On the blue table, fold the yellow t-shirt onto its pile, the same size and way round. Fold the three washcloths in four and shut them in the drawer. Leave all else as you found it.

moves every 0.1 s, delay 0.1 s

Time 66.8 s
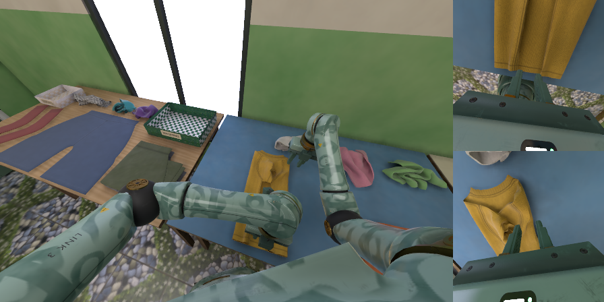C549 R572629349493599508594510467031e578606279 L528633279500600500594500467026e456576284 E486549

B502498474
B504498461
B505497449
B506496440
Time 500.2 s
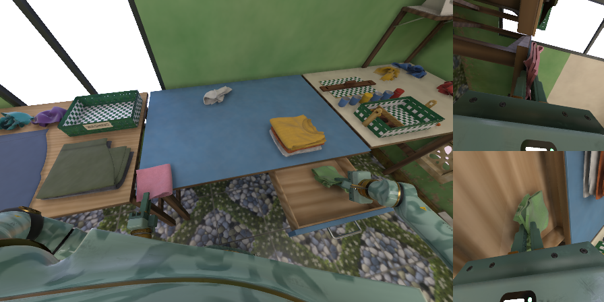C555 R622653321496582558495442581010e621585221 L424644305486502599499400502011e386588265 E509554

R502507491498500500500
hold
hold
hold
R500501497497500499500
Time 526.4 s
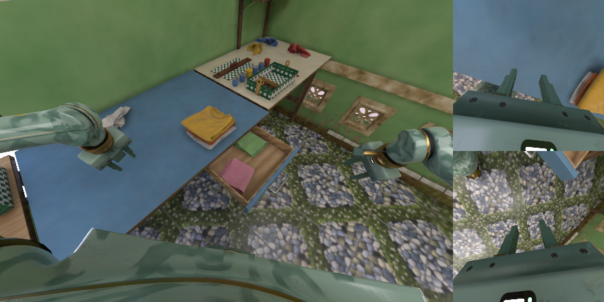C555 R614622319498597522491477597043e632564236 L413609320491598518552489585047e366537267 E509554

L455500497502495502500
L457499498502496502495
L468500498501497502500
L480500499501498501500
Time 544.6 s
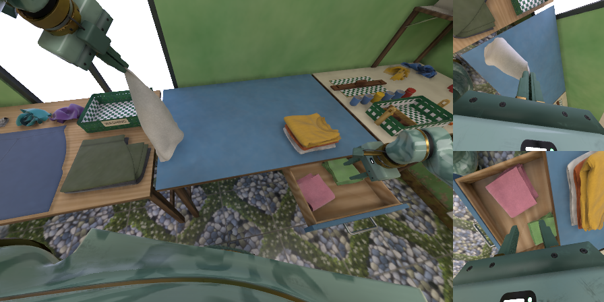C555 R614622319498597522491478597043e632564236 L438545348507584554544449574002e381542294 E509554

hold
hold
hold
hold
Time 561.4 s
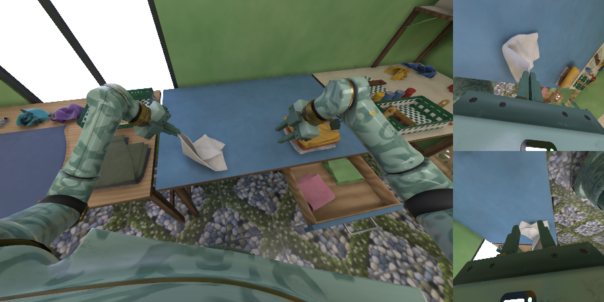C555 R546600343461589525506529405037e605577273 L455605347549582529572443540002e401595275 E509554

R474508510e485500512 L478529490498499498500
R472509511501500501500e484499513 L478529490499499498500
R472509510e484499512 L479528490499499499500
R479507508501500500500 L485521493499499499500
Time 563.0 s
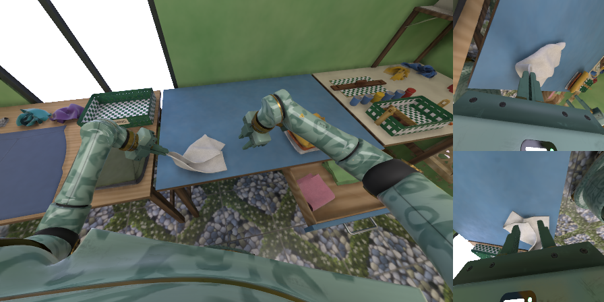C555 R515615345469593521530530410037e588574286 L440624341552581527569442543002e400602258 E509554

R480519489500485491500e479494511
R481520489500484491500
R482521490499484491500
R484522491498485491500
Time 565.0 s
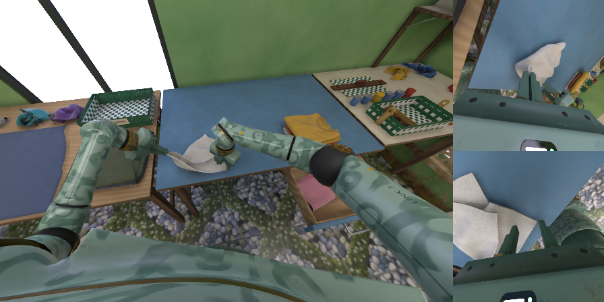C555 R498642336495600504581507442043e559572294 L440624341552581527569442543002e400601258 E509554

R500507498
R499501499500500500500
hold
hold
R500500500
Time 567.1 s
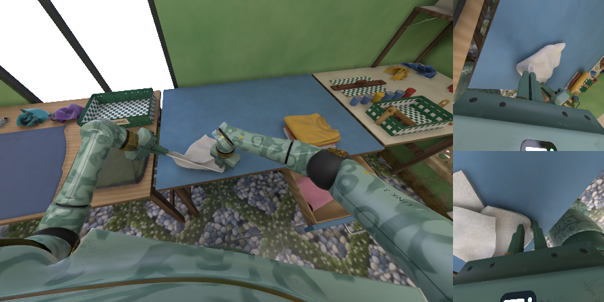C555 R498645335495600504581506442018e558574293 L440624341552581527569442543002e400602258 E509554

R503503498
R503503498499500499496
R503503498
R503503498499500500497
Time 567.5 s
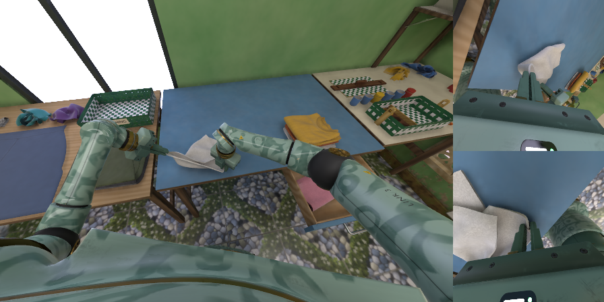C555 R498645335495600504581506442010e559574293 L440624341552581527569442543002e400602258 E509554

R504503497
hold
R503503498
R503503498
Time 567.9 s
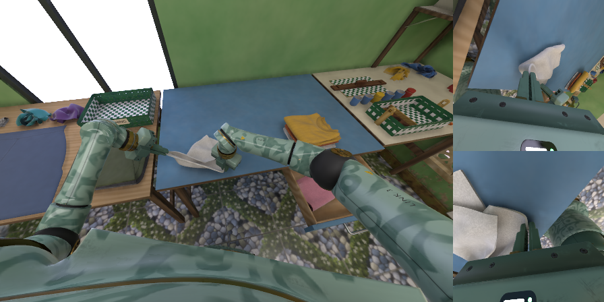C555 R499645335494600504581507442005e560574293 L440624341552581527569442543002e400602258 E509554

hold
hold
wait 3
R501496499500501500500 L502496499499498500500
R500487500499503502500 L506492498497496500500
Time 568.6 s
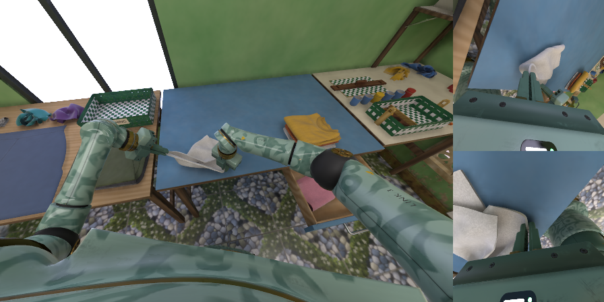C555 R499645334494600504581507442005e561574293 L440624341552581527569442543002e400602258 E509554

R501476502499505504500 L510487498496494500500
R504469503498507505500 L513483497494492500500
R509468504497509506500 L514481497492490499500
R514469506497511506500 L515481497491489498500e495492515
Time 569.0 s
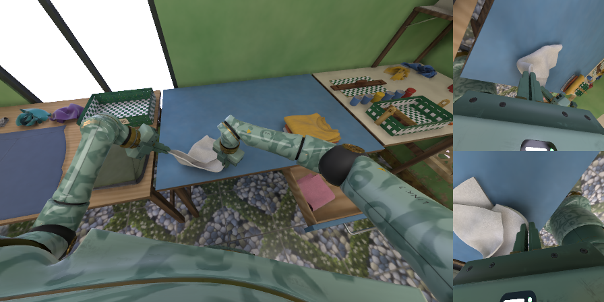C555 R500636335489599503576510436005e566571294 L444619340549583527565445553002e398599260 E509554

R517471506497511506500 L514480498491488498500e496491516
R518472506497511505500 L514480498491488499500e494489518
R517472505497511505500 L514480498491488499500
R516471505496510505500 L514480498491487498500
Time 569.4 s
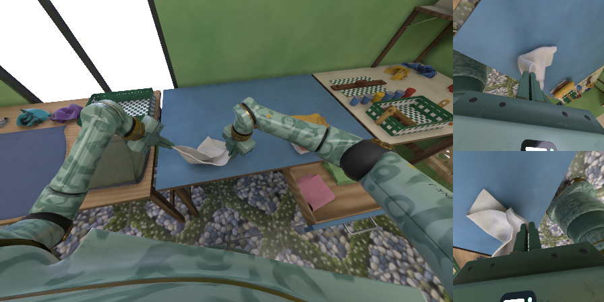C555 R507623338480598501563514424005e576567294 L450610339546585524553452570002e395595267 E509554

R516470506496510504500 L515479498491487498500
R517470506496510504500 L515479498491487498500
R516470505496509504500 L516478498491486498500
R516470505496508504500 L516477499491486498500
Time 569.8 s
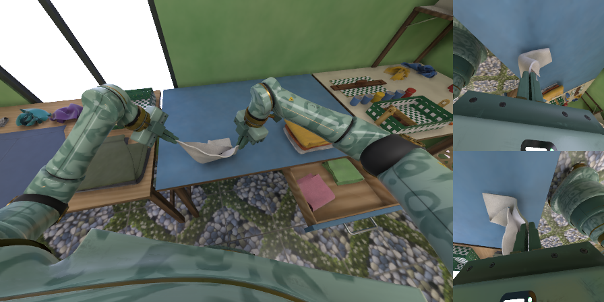C555 R514610340473596500550513414005e584563293 L457601338544587521536461585002e393588277 E509554

R516470506496509503500 L515477499491486499500e503483524
R516470506496509503500 L515477498491486499500
R516470505496508503500 L516477498491486499500
R517470505496508502500 L515477498491487499500
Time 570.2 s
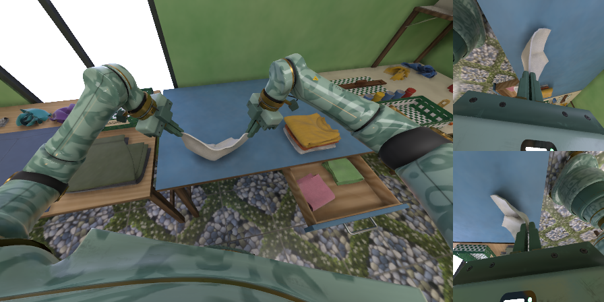C555 R521597343468595498537511408005e590557293 L464592338541589519516473595002e394580287 E509554

R516470505496508502500 L515476498491487498500
R515469506496508502500 L515476498491486499500
R515469505496507502500 L516475498490486499500
R515471505496507501500 L516476498490487499500
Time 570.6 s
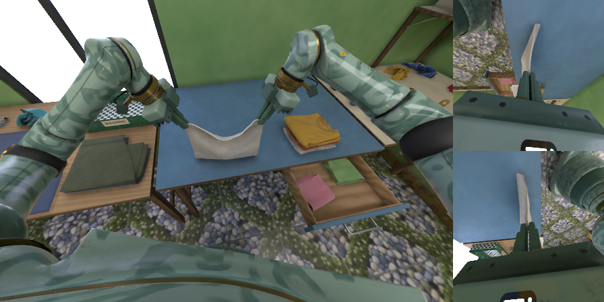C555 R528583345464593497525506403005e594550293 L471582337539591515496486599002e396569298 E509554

R512478503497505501500 L512482498493491499500
R507486502499503501500 L507488498496494500500
R503493500
hold
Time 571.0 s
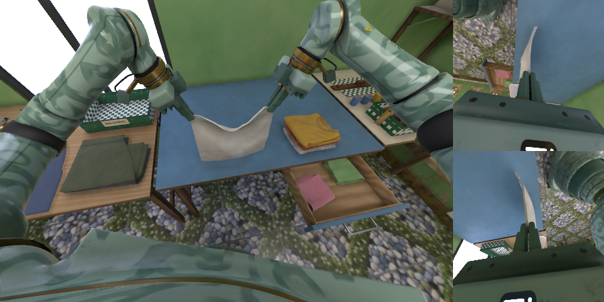C555 R533573346462592496518503402005e596544293 L476574336537592510482497598002e399561304 E509554

hold
L500499500
hold
hold
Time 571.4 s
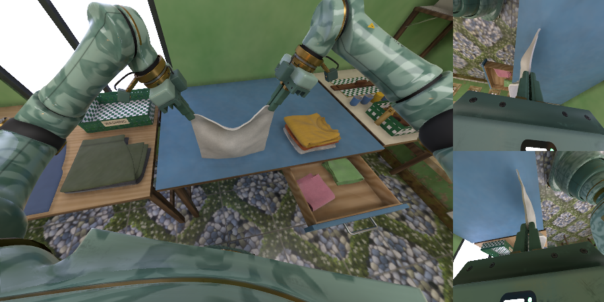C555 R534573346462592496518503402005e596544293 L476573336537592510481497598002e399560305 E509554

hold
hold
hold
hold
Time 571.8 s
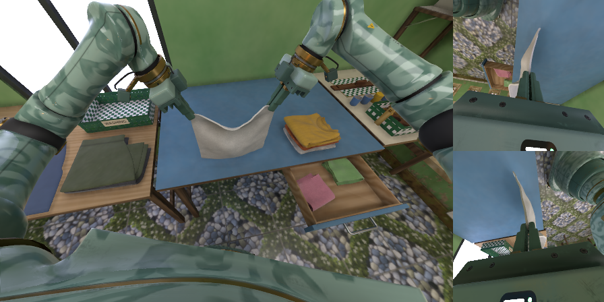C555 R534573346462592496518503402005e596544293 L476573336537592510481497598002e399560305 E509554

hold
hold
hold
hold
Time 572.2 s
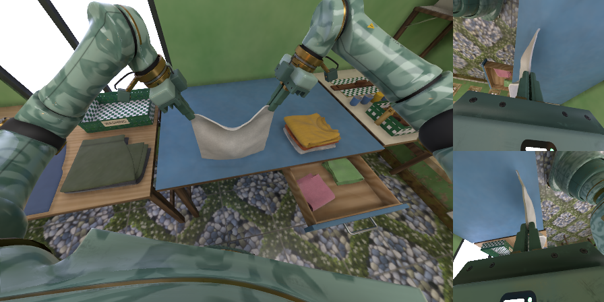C555 R534573346462592496518503402005e596544293 L476573336537592510481497598002e399560305 E509554

hold
hold
hold
hold
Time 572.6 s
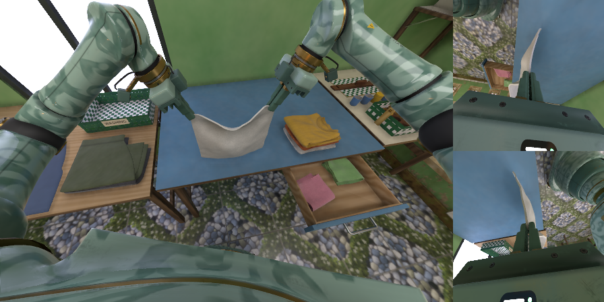C555 R534573346462592496518503402005e596544293 L476573336537592510481497598002e399560305 E509554

R501501494498500499500 L499500493498500499500
R503503487496500499500 L499501486496500499500e496503496
R504505479495499500500 L500503479495501498500
R506507474494499500500 L502504473494502498500
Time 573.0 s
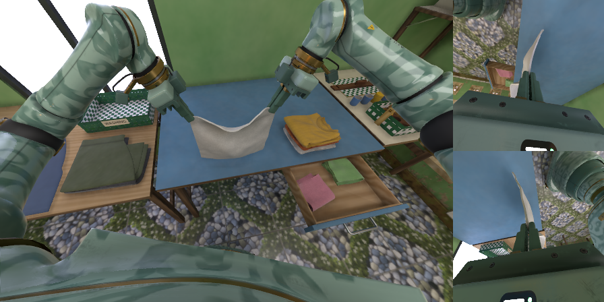C555 R534574344462592493518500402005e597544292 L476574333538592508481500598002e398561304 E509554

R506508472493499499500e510511493 L503505472493501498500
R505508472492499499500 L504507472492501498500
R505509473492498499500 L505508473492502498500
R505511474492498499500 L505510474492502498500
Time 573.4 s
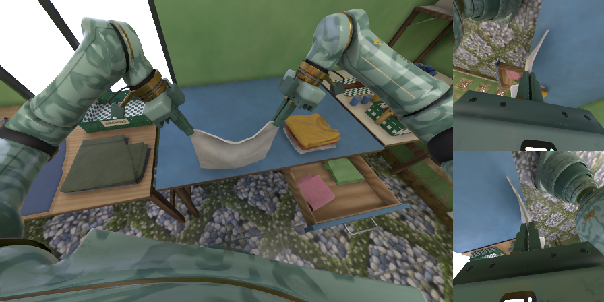C555 R536577332463592484519490402005e602549289 L477576322541591498483509598002e395562301 E509554

R504515478493499500500 L504514478494501498500
R503519484495499500500 L502518485496501499500e500517491
R502523491 L501522492
R501526498 L500526498499500500500
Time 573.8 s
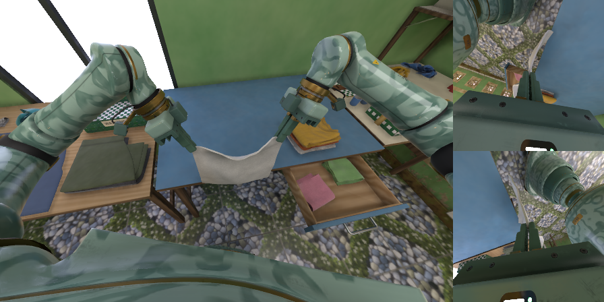C555 R538584323464590474521481404005e605553285 L479582313543590489486518597002e394567298 E509554

R499525504 L499525503
R498521509501500500500 L498521509501500500500
R497514517502500500500 L496515518502500501500
R496509522503501500500 L495509524503499501500
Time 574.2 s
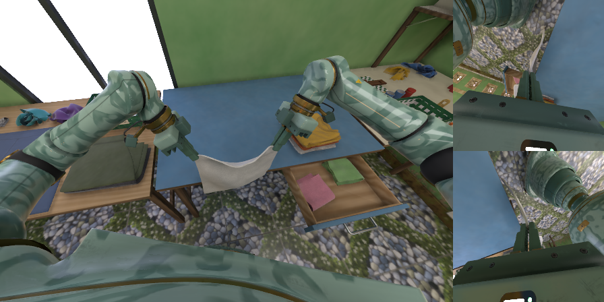C555 R538595325464590474521481404005e604558285 L478593314543589489486519597002e394574293 E509554

R495507525503501500500 L495508526503499501500e506507500
R495508525504501501500 L495509525504499500500
R495511524505501501500 L495512524505499501500
R496514522506501501500 L495514523505499501500
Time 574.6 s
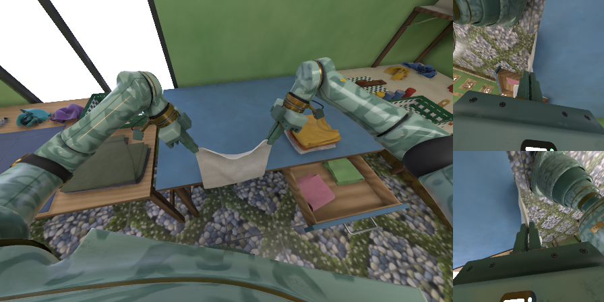C555 R536599335463590478521485403005e598558288 L476598325543590493485515598002e397577293 E509554

R496515521506501501500 L496516522506498501500
R496515521507502501500 L496517522507498501500
R496516521507502501500 L496517522507498502500
R496516521507502501500 L496517522507499502500e510513495
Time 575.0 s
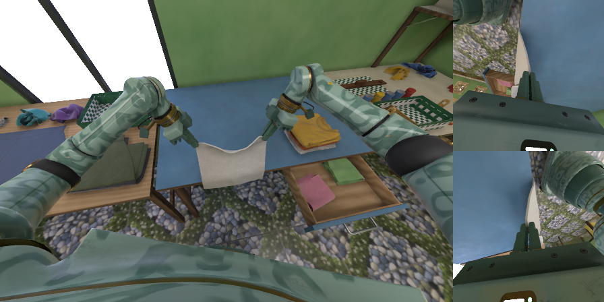C555 R534606345462591486519493402005e593561290 L474605335541591501483506598002e399581292 E509554

R496516522507501501500 L495517522506499501500e511514494
R496516521507501501500 L496516522506498501500
R496516521506502501500 L496516523507498501500
R496515522506502501500 L496516522507498501500
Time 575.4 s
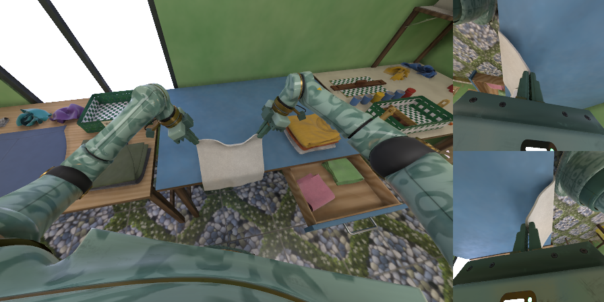C555 R533613355460592495518502402005e587564292 L473612345540591510481498598002e404586290 E509554

R496515522507501501500 L496516522507498501500
R496514521507501501500 L495515521507499501500
R497511515505502501500 L497511516505499501500
R498507509503501501500 L498507510503499501500
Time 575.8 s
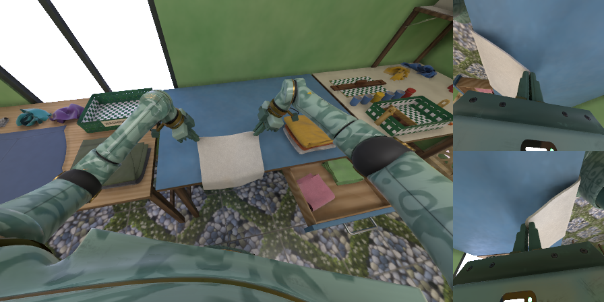C555 R531620364459591504516511402005e579565294 L471620355538591518480489597002e408590289 E509554

L499502505
R500500501 L500500501
L500499500501500500500
R500499500
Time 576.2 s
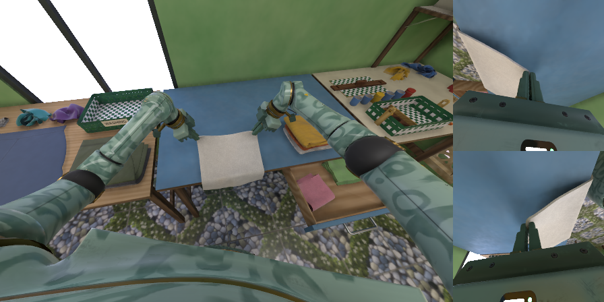C555 R531622366458591506515513402005e577566294 L470622358537591521479486597002e409591289 E509554

hold
hold
R500500500501500500500
hold
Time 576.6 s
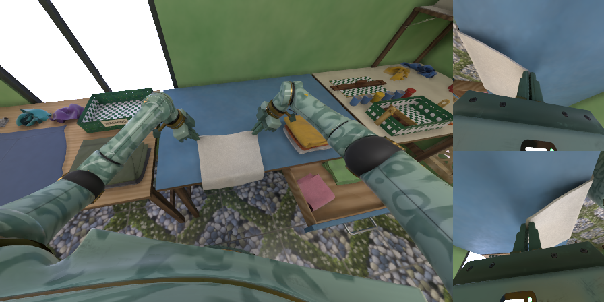C555 R531622367458591506515513402005e577566294 L470622358537590521479486597002e409591289 E509554

hold
hold
R500499499
hold
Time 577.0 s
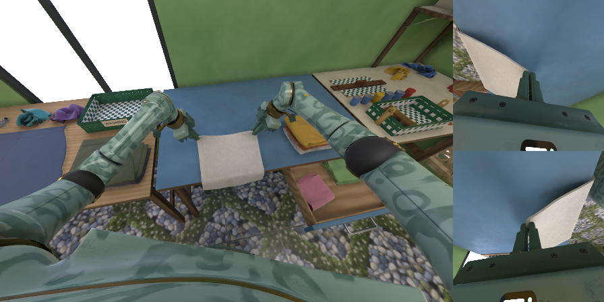C555 R531622367458591507515514402005e577566294 L470622358537590521479486597002e409591289 E509554

hold
hold
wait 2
R499501504502501500500 L500502503502499500500
R498503509505501500500 L499504507505499501500
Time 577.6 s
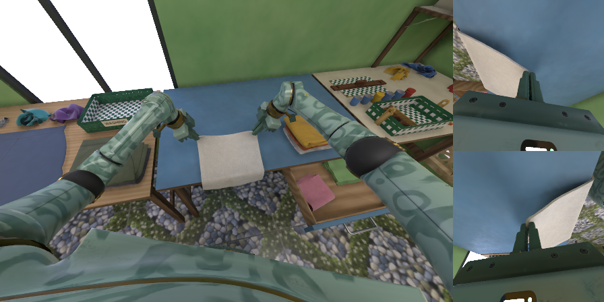C555 R531622367458591507515515402005e577566294 L470622358537590522479485597002e409591289 E509554

R497506513507502501500 L497507512507499502500
R497508516510502501500 L496508516508498503500
R497509517511502501500 L497509517509497503500
R497510518511503501500 L497509517510498503500
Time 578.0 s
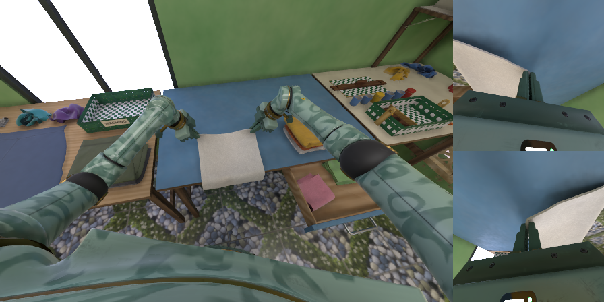C555 R529625373458589519512526404005e575568294 L469625364534589531477475594002e410592288 E509554

R497509518511503500500 L497510516509498503500
R496508517510502500500 L497509515509498503500
R498506513508502501500 L497506512507498502500
R499504508505501501500 L498503508505499501500
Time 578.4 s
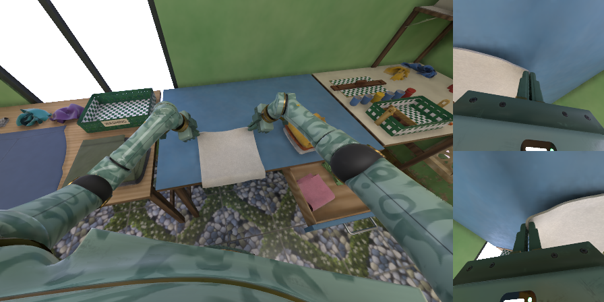C555 R528629380458585533509540409005e571571293 L468630371529585543476463590002e413594287 E509554

R500502504503501500500
L500500500
hold
hold
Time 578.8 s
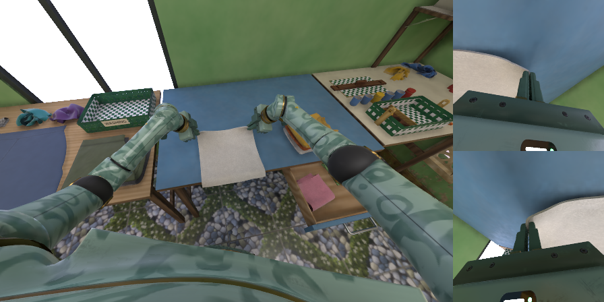C555 R528630382458583536508543410005e570571293 L467630373528584546476460588002e413595287 E509554

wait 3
R501495496498499500500 L501495496499500500500e502502500
R501490492496499499500 L502490491497500500500
R503486486494499498500 L503486485496500500500
R503483481493499499500 L503483480496501500500
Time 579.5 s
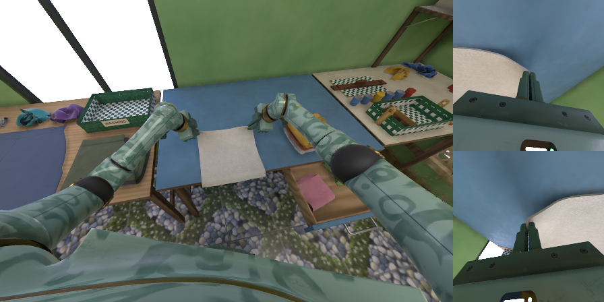C555 R528628380458584533509540409005e572571293 L468628371529585544476462589002e413595287 E509554

R504485478495499499500 L504485477497501499500
R505489477498498499500 L505488475498502500500
R505492475499497499500e525508488 L506490473500503501500
R505492475501496499500e524508486 L506492473501504502500
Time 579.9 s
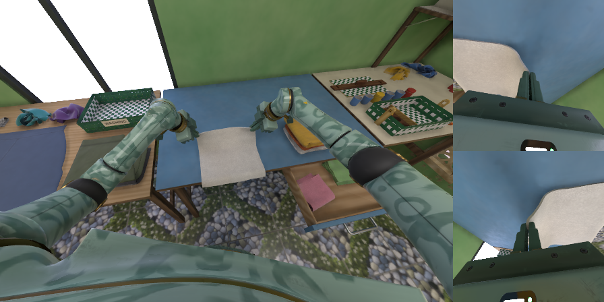C555 R530622372459587527511534407005e582571290 L469622361529587540477466591002e410594285 E509554

R505494474502495499500 L505494472501505502500
R505496473502494499500 L505496472501506502500
R505500473502493499500 L505500472502506503500
R505503475503493499500 L505502473503506503500e494505486
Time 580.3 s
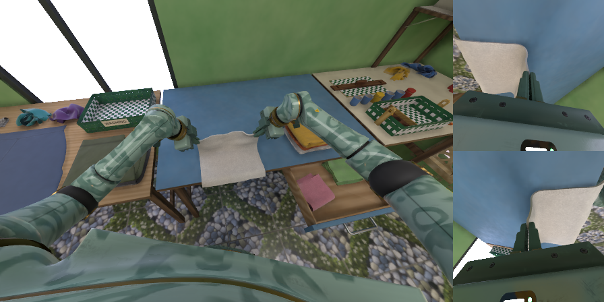C555 R532620361460587527518537409005e593574284 L472619349530587540484463592002e405595281 E509554

R504506476505493499500 L505505474504507503500e495507483
R504507476506493498500 L504508474505507504500
R505509477507493498500 L504511475506507505500
R505511477508492498500 L504512476507508505500
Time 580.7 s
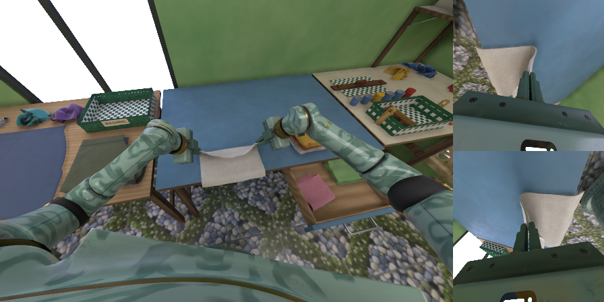C555 R534622350459586529528542414005e601577276 L473621338529586542495457590002e403597273 E509554

R505512478508491498500 L504512476507508505500
R504512479508491498500 L504513476506509506500
R504514480508491497500 L504515478506509506500
R504516480508491497500 L503517479507509506500
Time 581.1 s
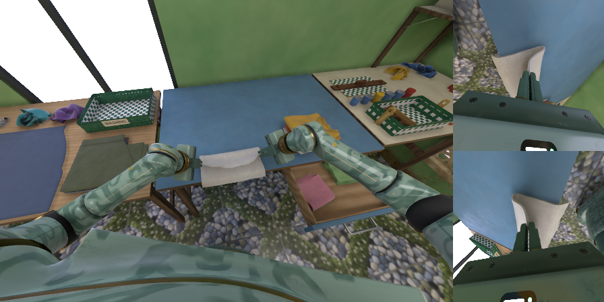C555 R536627341458584535540551424005e608580267 L475627327527584547510449585002e400599265 E509554

R504516481508491497500 L503518480507509506500
R504517482507492497500 L503518480506509506500
R504519483507493498500 L503519481506508506500
R504519485506494498500 L502520483505506505500
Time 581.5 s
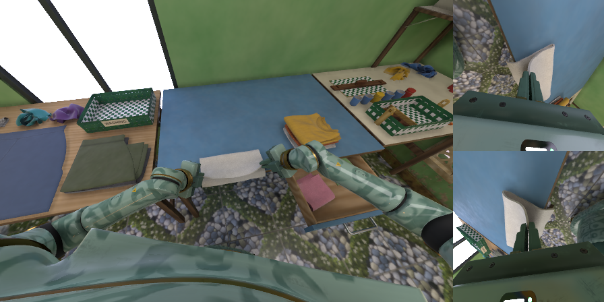C555 R538634333458582539552557437005e612583259 L477635319527581552526442577002e397599259 E509554

R503514489505495498500 L501516488503504503500
R502509493 L501509493502503502500
R501504497501499500500 L501504497
R500501499
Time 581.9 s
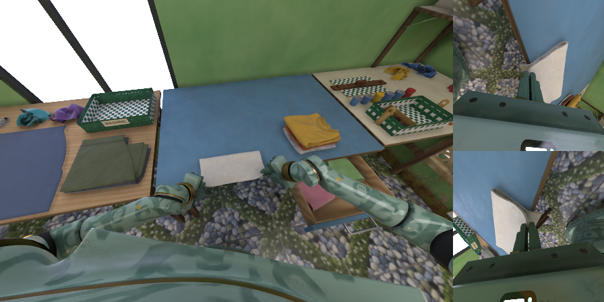C555 R539641328457580542558560445005e613585254 L477641313526580555534440572002e397600255 E509554

L500500499
hold
hold
R500502500 L500501500
R500503500500500499510 L500503501500500500514
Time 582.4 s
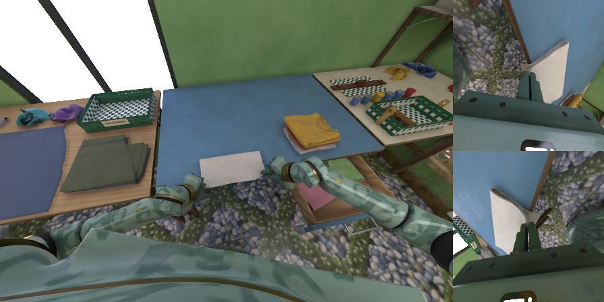C555 R539641328457580542558560445005e613585253 L478642313526580555535440572002e397600254 E509554

R498501502 L501500502500500500512
R496497503500500500505 L502497504500500500509
R498496502 L501496503
R500497500 L500497500501500500503
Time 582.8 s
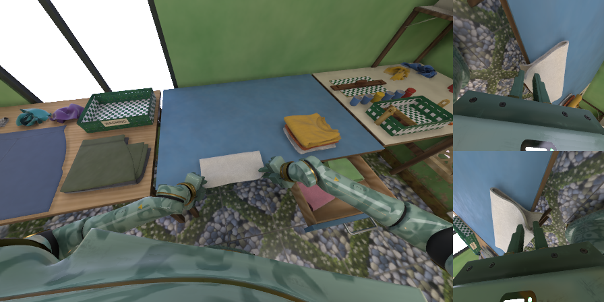C555 R538642328457580542558560445020e612585254 L478642314526580554535440572020e397600255 E509554

R504498496 L498498495
R507498492501500500504 L496499490500500500500
R510498490 L494498487
R511498489500500500505 L493497485500500500506
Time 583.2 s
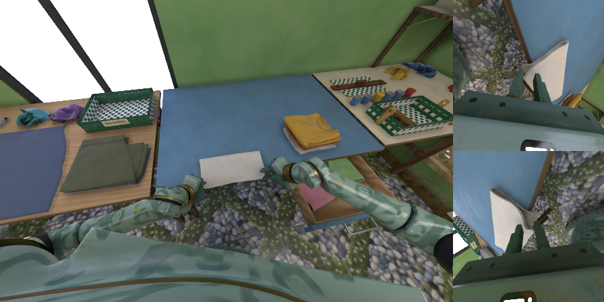C555 R540641326457580542558560445024e614585253 L477641312526579555535439572022e396600254 E509554

R511496489 L493496486
R510494490 L494495487
R506496494 L497496492
hold
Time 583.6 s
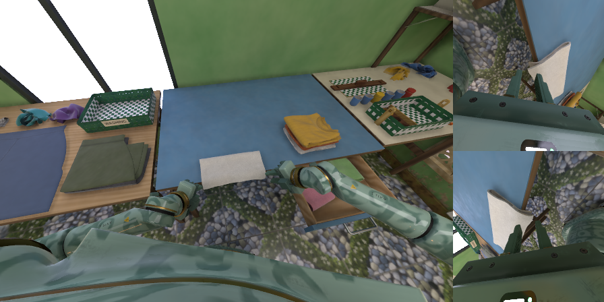C555 R545639322457580542558560445029e618582248 L474639306526579555535439571028e392597250 E509554

hold
hold
R500499500 L500499500
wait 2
R500499497502498502500 L500493501499501502500
